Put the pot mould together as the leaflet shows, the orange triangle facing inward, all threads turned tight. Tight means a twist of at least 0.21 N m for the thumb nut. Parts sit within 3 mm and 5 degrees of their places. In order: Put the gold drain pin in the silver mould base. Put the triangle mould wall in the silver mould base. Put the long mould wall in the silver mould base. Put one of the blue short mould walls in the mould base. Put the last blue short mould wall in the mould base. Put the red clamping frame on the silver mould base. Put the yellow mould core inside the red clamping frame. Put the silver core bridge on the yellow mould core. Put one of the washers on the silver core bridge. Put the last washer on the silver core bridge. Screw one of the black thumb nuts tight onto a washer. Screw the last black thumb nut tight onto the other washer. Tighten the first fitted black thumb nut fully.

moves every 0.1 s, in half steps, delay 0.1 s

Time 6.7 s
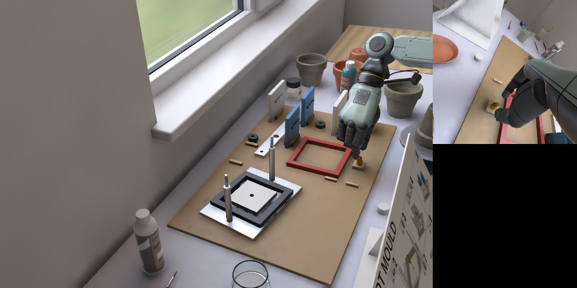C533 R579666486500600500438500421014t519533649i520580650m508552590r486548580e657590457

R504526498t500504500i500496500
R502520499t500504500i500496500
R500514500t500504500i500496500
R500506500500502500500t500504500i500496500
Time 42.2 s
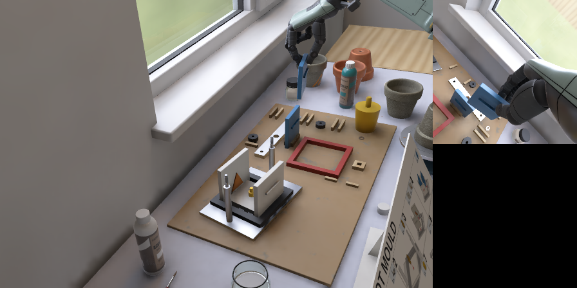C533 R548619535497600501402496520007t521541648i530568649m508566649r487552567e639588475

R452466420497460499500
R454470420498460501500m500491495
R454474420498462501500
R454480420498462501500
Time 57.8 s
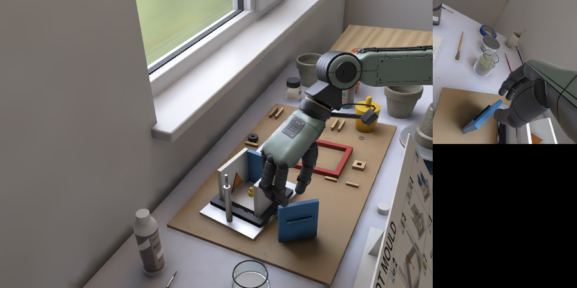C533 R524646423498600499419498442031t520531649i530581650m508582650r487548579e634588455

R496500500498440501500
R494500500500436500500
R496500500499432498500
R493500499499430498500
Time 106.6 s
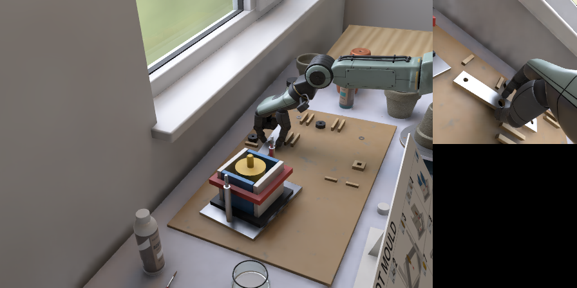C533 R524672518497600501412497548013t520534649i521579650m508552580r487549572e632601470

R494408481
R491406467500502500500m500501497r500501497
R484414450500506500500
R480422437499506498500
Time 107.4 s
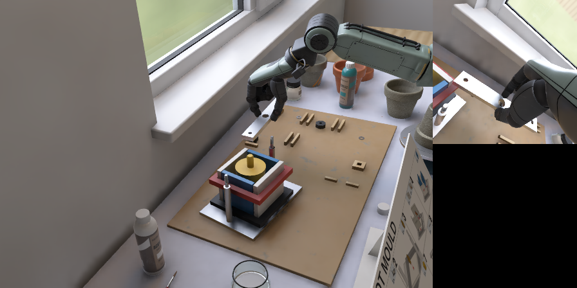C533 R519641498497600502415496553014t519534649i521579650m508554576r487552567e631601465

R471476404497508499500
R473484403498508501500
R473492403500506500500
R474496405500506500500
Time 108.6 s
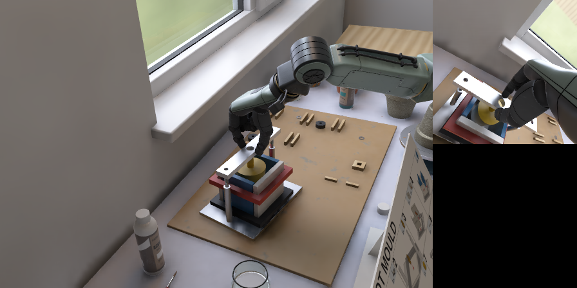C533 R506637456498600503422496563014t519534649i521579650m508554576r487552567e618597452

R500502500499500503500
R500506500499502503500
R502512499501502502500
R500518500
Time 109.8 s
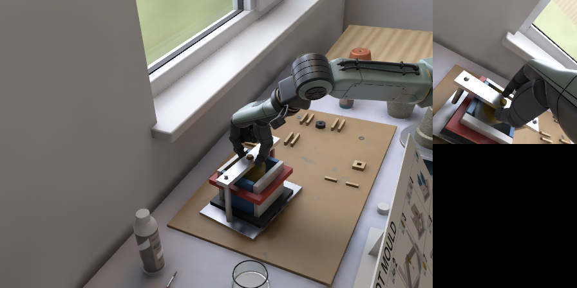C533 R506645456495600503423495564014t519534649i521579650m508554576r487552567e619598452

R503504501t504519495
R503494501
R500488500
R500478500
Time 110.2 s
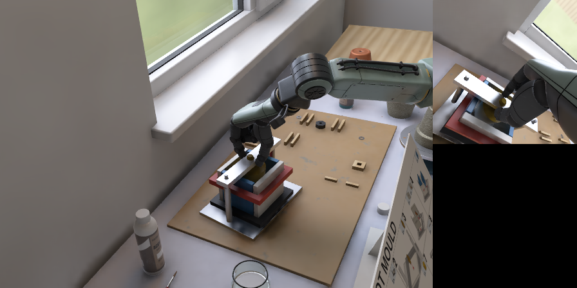C533 R506644456496600503423495564014t520534649i521579650m508554576r487552567e619598452

R502482499
hold
hold
hold
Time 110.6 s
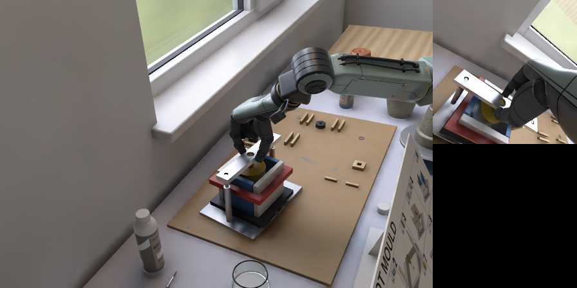C533 R507642456496600503423495563014t520534649i521579650m508554576r487552567e619598452

R500504500501500497500
R500510500503500497500
R500516500504500498500
R500518500
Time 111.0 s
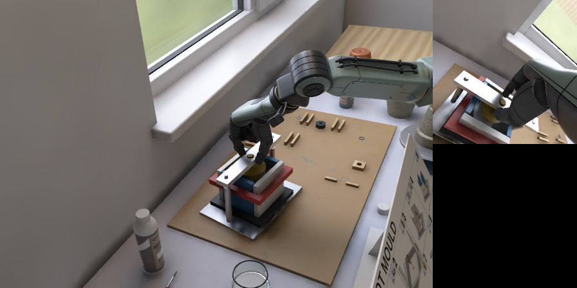C533 R506644456498600504423496563014t520534649i521579650m508554576r487552567e618597452

R502518499
R502514499
R500508500
R500504500
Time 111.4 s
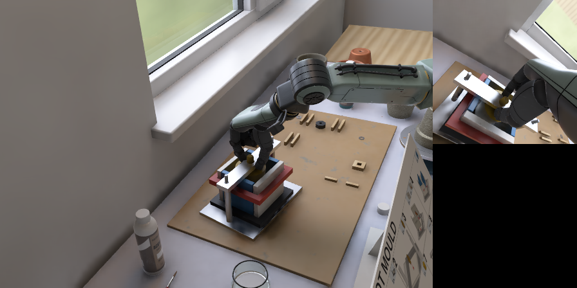C533 R506647456498600504423495563014t520534649i521579650m508554576r487552567e619598452

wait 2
Rt501510498i501491498
R500502500t501500500i500499500
Rt500499500i500501500
R500498500
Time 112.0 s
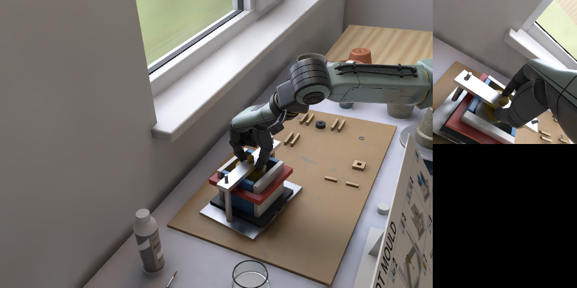C533 R506647456498600504423496563015t520533649i521580650m508554576r487552567e619597452

R500490500t500499500i500501500
R500482500
R500480500t500495500i499504500m500500501r500500501
R500482500t500492500i499507500m500499506r500498505
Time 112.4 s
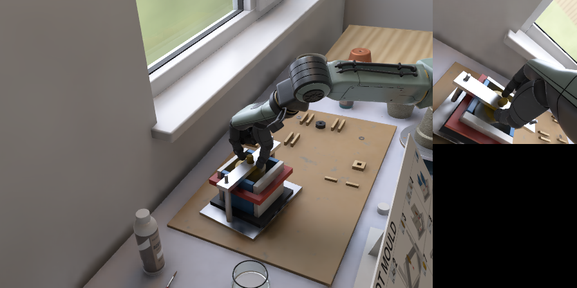C533 R506645456497600504423495563017t520531649i521581650m508554576r487552567e619597452

R500490500t500494500i499505500m500498509r500496508
Rm500498509r500497508
Rm500500507r500499506
Rm500500503r500500504
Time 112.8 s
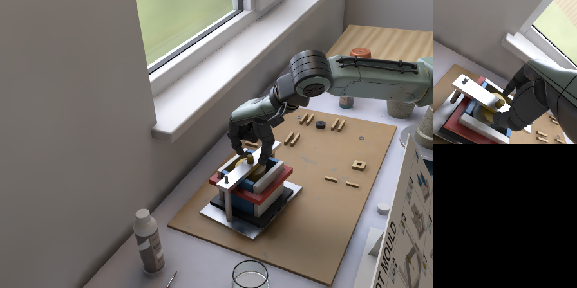C533 R506643456498600504423495563026t520525649i520587650m508552586r487548576e618597452

Ri500501500m500500502r500500503
Rt500496501i500506501
Rt499485502i499517502
Rt500475501i500529500
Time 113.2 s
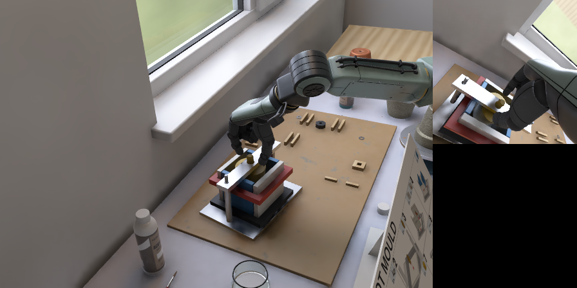C533 R506643456498600504423495563028t520524649i520589650m508552589r487548579e618597452

Rt500472498i500528497m500501501
Rt501477496i501519496
Rt500487497
hold
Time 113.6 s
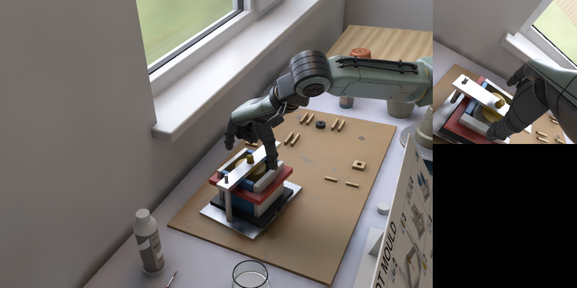C533 R506643456498600504423495563075t519493649i519622649m508552589r487548579e618597452

hold
hold
R501488502t500508502i500491502
R502474506500502500500t500512502i500488502
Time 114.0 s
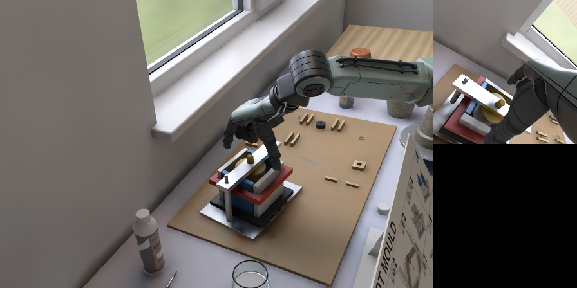C533 R506643456498600504423495563082t519488647i520625648m508553590r487548579e618597452

R510462520500510500500t500513501i500487501
R518456538499518498500t500511500i500489500
R526468558499526498500t500509500i500490500
R532484573499532498500t500509500i500490496
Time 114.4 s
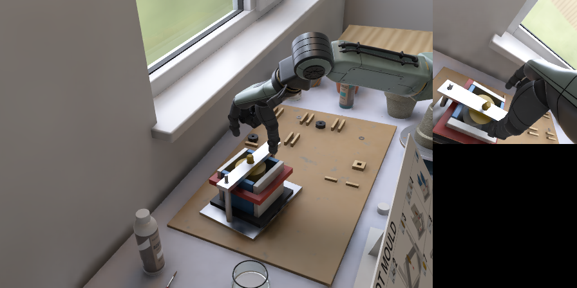C533 R509634462498600504429496570058t519503649i520608650m508553590r487548579e618597453

R537500578499534498500t500509495i500490490
R537510580500536500500t500510489i501490485
R537518580500536500500t502509484i502491485
R537520578499536498500t502506488i502491491
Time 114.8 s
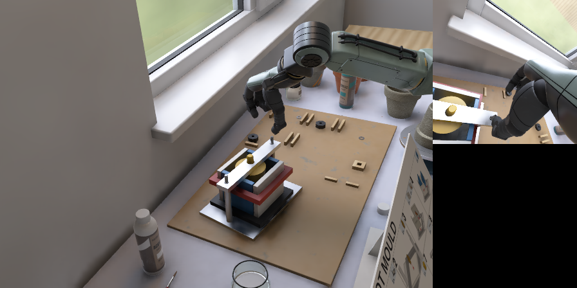C533 R518635481499600503453497588035t520518638i521591634m508553590r487548579e621599457

R537524580499536498500t502506490i502491496
R537528580501536497500t501508495i501494499
R537532578502536499500t500510497i500495500
R537532578500536500500t500509499i500496500
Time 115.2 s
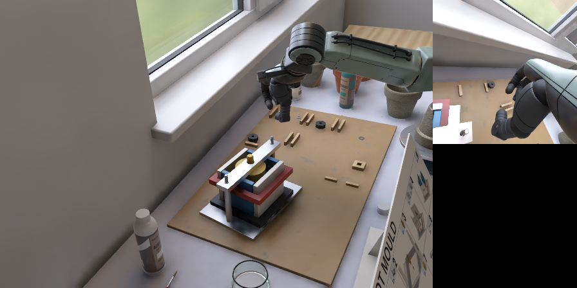C533 R527641498500600502479498598021t522527629i523582630m508553590r487548579e622599461

R537534580500536500500t500501501i500499500
R537534580500536500500t501498499i501495498m500500499r500500499
R537536578500536500500t500497500i500499500m499500500r500500501
R537538578500536500500t500502500r500500501
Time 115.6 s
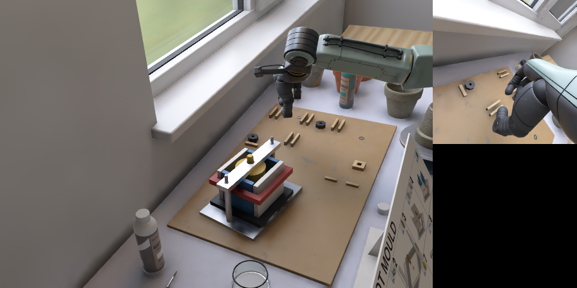C533 R535649515501600501506499600017t522529628i523578630m508553589r487548579e621598466

R537540578502536499500t500504500
R537540578502536499500t500501500i500499500
R537542578500536500500t500504498i501495498m501500498r500500497
R537542578500536500500t500501500i500501500m501500500r500500499
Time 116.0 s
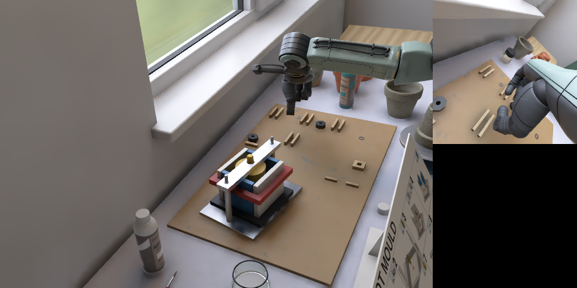C533 R542657531501600500530499595015t522532629i523578630m507553589r487548580e618597471

R537544578500534500500t500502500m500500501
R533544575501534502500t500500501r500500502
R531538565501530502500i500501500r500500501
R526532552502524499500
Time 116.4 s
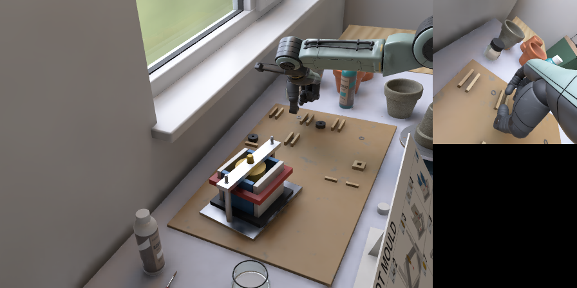C533 R551668549500600499556501583013t522534629i523579630m508553590r487548580e611591482

R516524534502516499500
R508516520501510502500
R504506509
hold
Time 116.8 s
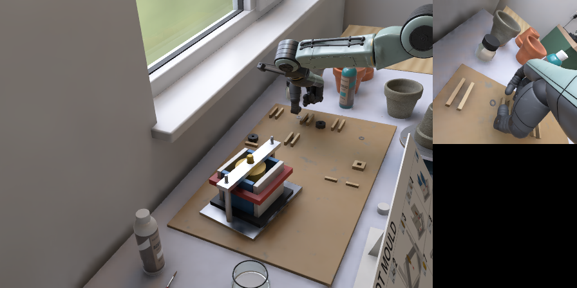C533 R554672554500600499563501577013t522534629i523579630m508553590r487548580e608588486

hold
hold
R498512501
R494522502
R491524504
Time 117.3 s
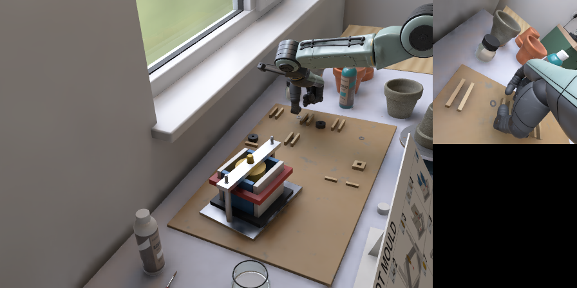C533 R553673554500600500563500577013t522534629i523579630m508553590r487548580e608588487

R492524506
R493524505
R496520502502500499500
R498514501
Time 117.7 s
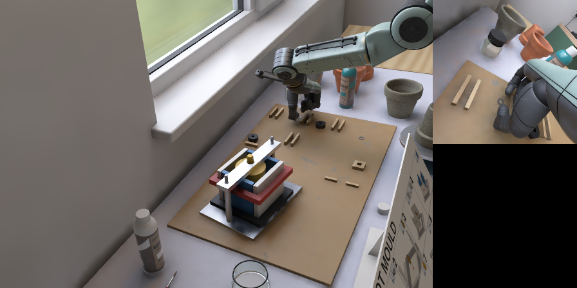C533 R552679556500600500563500577013t522534629i523579630m508553590r487548580e601583490

R502510499
R500504500
hold
R499502498
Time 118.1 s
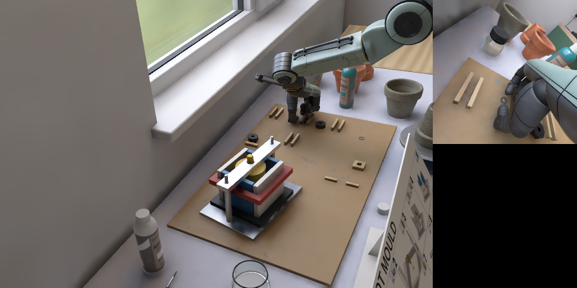C533 R552681556500600501563499577013t522534629i523579630m508553590r487548580e600582491

hold
Rt500502500i500499501
Rt500505500i500496501
hold
Ri501495500
Ri501495500
